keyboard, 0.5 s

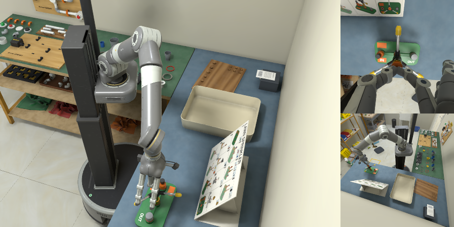R -68 1214 807, 1 100 0, -31 0 -95, 0, tips 0 -11 174, 30 117 164, 0 5 176, -30 117 163. Base. Camera 1413, 0 71 70, 100 0 0

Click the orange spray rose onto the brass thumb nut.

> r14 thumb 0 -1 1 index 0 -9 6 middle 0 1 1 ring 0 -10 7
